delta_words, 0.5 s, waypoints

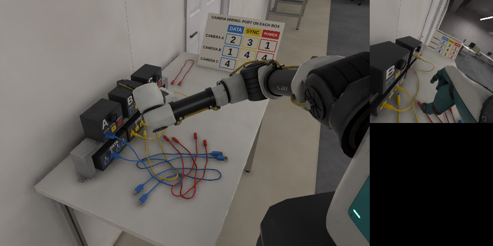R -89 568 798, -12 94 31, 45 -23 86, 39, tips 15 7 124, 15 78 125, 6 43 74, -10 41 66, -21 39 60. Base. Camera 722, 0 62 79, 100 -1 0

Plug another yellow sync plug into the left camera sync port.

R right 3 down 50 near 95 tipaway 5 cw 9 tipleft 16 close 26t500520500i500485500m500500500r500500500l500500500 B500500500
